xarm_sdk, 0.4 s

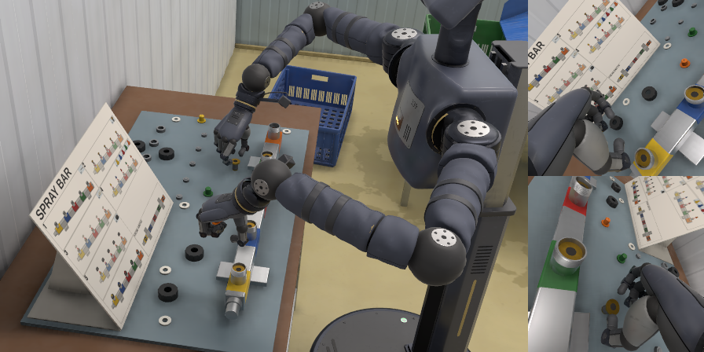R 488 -197 39, 1 1 -100, 65 76 1, 20, tips 17 22 107, 17 72 108, 7 44 74, -10 40 66, -22 39 60. L 559 253 152, 0 0 -100, -82 58 0, 20, tips 17 -23 106, 17 -72 108, 7 -43 74, -10 -40 66, -22 -39 59. Camera 665 1330 1063, -14 -81 -57, -99 13 5
right.set_servo_cartesian([488.0, -197.2, 38.5, 179.5, 0.1, 139.6])
right.set_gripper_position(180)
right.move_thumb(17.1, 22.2, 106.8)
right.move_index(16.8, 71.6, 107.7)
right.move_middle(6.6, 43.5, 74.3)
right.move_ring(-10.0, 40.1, 66.3)
right.move_little(-21.6, 39.4, 59.7)
left.set_servo_cartesian([559.1, 253.4, 152.4, 180.0, 0.1, -125.2])
left.set_gripper_position(176)
left.move_thumb(16.5, -22.6, 106.1)
left.move_index(16.9, -71.5, 108.0)
left.move_middle(6.5, -43.3, 73.9)
left.move_ring(-9.8, -40.3, 66.3)
left.move_little(-21.6, -38.8, 59.2)

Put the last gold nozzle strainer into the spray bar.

right.set_servo_cartesian([486.1, -196.1, 37.4, 180.2, -0.1, 140.1])
right.set_gripper_position(182)
right.move_thumb(16.8, 21.7, 106.8)
right.move_index(16.8, 71.5, 108.1)
right.move_middle(6.0, 43.5, 74.3)
right.move_ring(-9.6, 39.9, 65.7)
right.move_little(-21.4, 39.4, 60.0)
left.set_servo_cartesian([559.1, 253.6, 151.8, 180.0, 0.1, -125.2])
left.set_gripper_position(177)
left.move_thumb(16.4, -22.5, 106.1)
left.move_index(16.9, -71.7, 108.1)
left.move_middle(6.6, -43.4, 74.6)
left.move_ring(-9.8, -40.4, 66.1)
left.move_little(-21.4, -38.8, 59.3)
